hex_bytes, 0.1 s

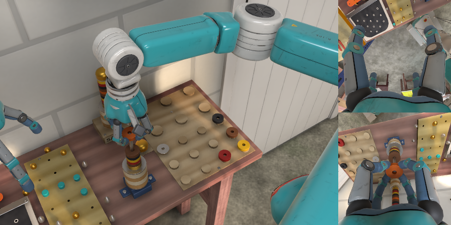R -95 613 494, -1 100 0, -92 -1 40, 26, tips 0 -20 122, 19 0 122, 0 20 122, -20 0 122. L -262 445 313, 0 100 0, 61 0 79, 126, tips 0 73 123, 73 0 123, 0 -73 123, -73 0 123. Camera 819, -1 74 67, 100 2 0

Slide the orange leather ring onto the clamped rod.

80380082B800800800E8A800800800800800800800800800800800800800800800800800800000800800800800800800800800800800800800
